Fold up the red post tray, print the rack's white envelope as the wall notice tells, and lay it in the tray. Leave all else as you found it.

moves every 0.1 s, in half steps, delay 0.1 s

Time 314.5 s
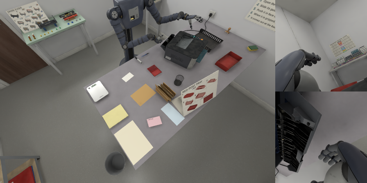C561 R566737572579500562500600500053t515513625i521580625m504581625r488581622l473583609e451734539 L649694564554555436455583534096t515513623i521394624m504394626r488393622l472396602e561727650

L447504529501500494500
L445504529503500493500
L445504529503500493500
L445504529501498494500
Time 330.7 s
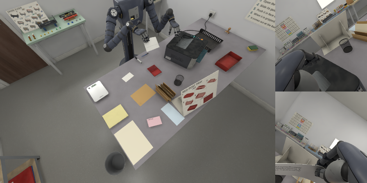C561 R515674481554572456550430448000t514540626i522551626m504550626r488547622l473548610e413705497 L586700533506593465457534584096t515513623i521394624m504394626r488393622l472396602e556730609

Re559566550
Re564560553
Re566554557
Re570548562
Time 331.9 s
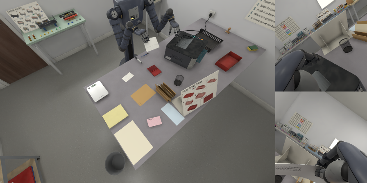C561 R514674480554571455550430448000t514540626i522551626m504550626r488547622l473548610e445729525 L586700533506593465457534584096t515513623i521394624m504394626r488393622l472396602e556730609

hold
B500500499
B500500496
B500500490
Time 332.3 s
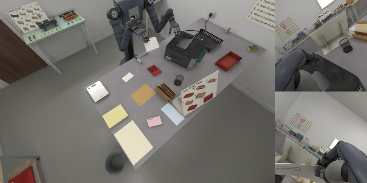C561 R514674480554571455550430448000t514540626i522551626m504550626r488547622l473548610e444729525 L585700533506593465457534584096t515513623i521394624m504394626r488393622l472396602e556730609

B500500484
B500500479
R498500498 L498500498 B500500474
B500500469
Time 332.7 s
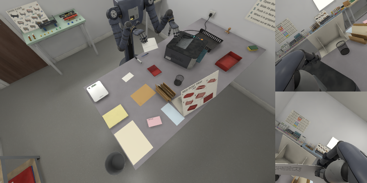C561 R507674478551571452547430446000t514540626i522551626m504550626r488547622l473548610e439729527 L581700527504593465462534586096t515513623i521394624m504394626r488393622l472396602e555730603

B500500464
R498500500 B500500460
B500500455
B500500451
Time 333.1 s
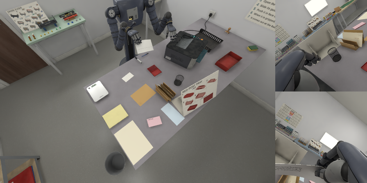C561 R492674474546571447540430441000t514540626i522551626m504550626r488547622l473548610e429729530 L571700514500593464472534590096t515513623i521394624m504394626r488393622l472396602e554730592

B500500447
L498498498 B500500443
R498500500 B500500439
B500500435
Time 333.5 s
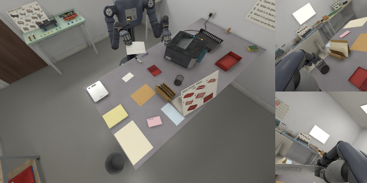C561 R468674471536571440530430435000t514540626i522551626m504550626r488547622l473548610e415729538 L553700497494593465487534593096t515513623i521394624m504394626r488393622l472396602e549730577

B500500432
L500500500500502500500 B500500429
B500500427
B500500424
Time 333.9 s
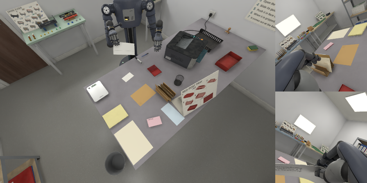C561 R439674474522571434515430430000t514540626i522551626m504550626r488547622l473548610e401729550 L527700481487594467508534594096t515513623i521394624m504394626r488393622l472396602e540730559

B500500422
B500500420
B500500418
B500500416
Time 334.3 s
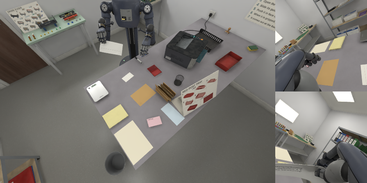C561 R407674484506571430498430428000t514540626i522551626m504550626r488547622l473548610e388729567 L494700470479594471530534589096t515513623i521394624m504394626r488393622l472396602e526730542

B500500416
B500500415
B500500415
B500500415
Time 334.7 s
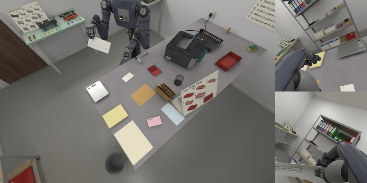C561 R376674503488571431479430431000t514540626i522551626m504550626r488547622l473548610e380729589 L457700467473594478552534578096t515513623i521394624m504394626r488393622l472396602e506730528

B500500415
B500500415
B500500417
B500500419
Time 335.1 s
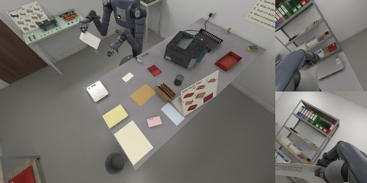C561 R351674530470571437462430439000t515540626i522552626m504550626r488547622l473548610e377729611 L420700474468594486571534562096t515513623i521394624m504394626r488393622l472396602e483730521

B500500420
B500500422
B500500424
B500500427
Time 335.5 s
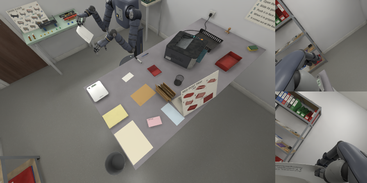C561 R335674559456571446449430450000t515540626i522552626m504550626r488547622l473548610e380729632 L388700488465594494584534543096t515513623i521394624m504394626r488393622l472396602e461730519

B500500429
B500500433
B500500436
B500500440
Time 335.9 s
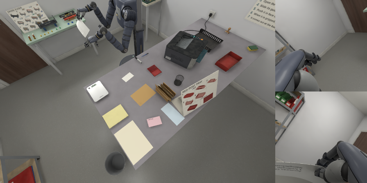C561 R327674588445571456439430462000t515540626i522552626m504550626r488547622l473548610e386729649 L364700508465594501591534524096t515513623i521394624m504394626r488393622l472396602e442730521

B500500444
B500500448
L502500500 B500500452
B500500456
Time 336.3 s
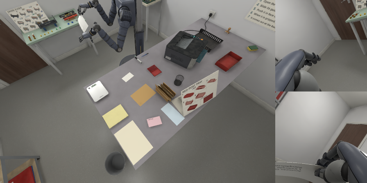C561 R325674612439571466434430473000t515540626i522552626m504550626r488547622l473548610e394729661 L348700526465594507594534508096t515513623i521394624m504394626r488393622l472396602e428730526

B500500461
B500500466
R500500498 B500500471
L502500498 B500500476
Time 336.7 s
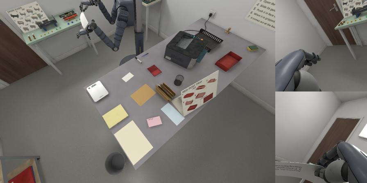C561 R327674628435571474431430481000t515540626i522552626m504550626r488547622l473548610e400729669 L339700540466594511594534497096t515513623i521394624m504394626r488393622l472396602e419730530

B500500481
B500500486
R502498498 L502498498500498500500 B500500491
hold
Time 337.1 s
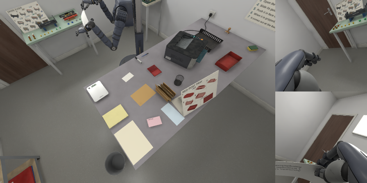C561 R328674635434571477430430484000t515540626i522552626m504550626r488547622l473548610e402729671 L336700546467594513594534493096t515513623i521394624m504394626r488393622l472396602e416730532

L500500500 B502500500
B504500503
B508500505
B511500507
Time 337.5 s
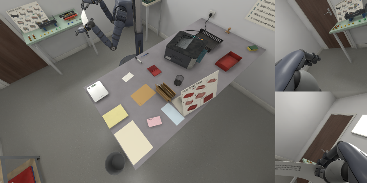C561 R327674635434571477430430485000t515540626i522552626m504550626r488547622l473548610e401729671 L335700547467593513594534493096t515513623i521394624m504394626r488393622l472396602e415730532

B515500509
B518500511
B522500512
B525500514
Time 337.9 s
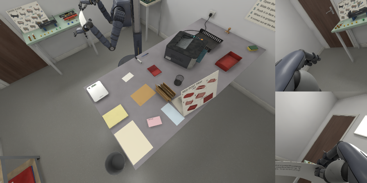C561 R319674630434571475431430483000t515540626i522552626m504550626r488547622l473548610e390729668 L329700542467594512594534496096t515513623i521394624m504394626r488393622l472396602e409730530

B528501516
B531501518
B534501518
B537501519
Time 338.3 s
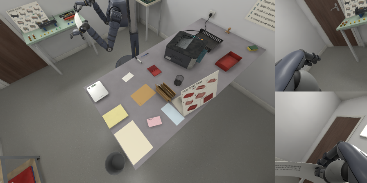C561 R307674623436571472431430479000t515540626i522552626m504550626r488547622l473548610e378729665 L322700536466594510594534500096t515513623i521394624m504394626r488393622l472396602e403730527

R498502498 B540501522
L500500498 B543501523
B546501525
B549501527
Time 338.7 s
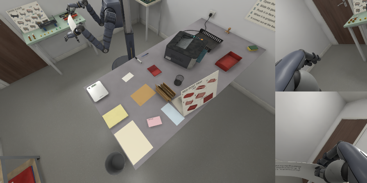C561 R289674611438571468433430475000t515540626i522552626m504550626r488547622l473548610e358729657 L309700525465594508594534506096t515513623i521394624m504394626r488393622l472396602e391730522

B551501528
B553502530
B556502532
B559502531
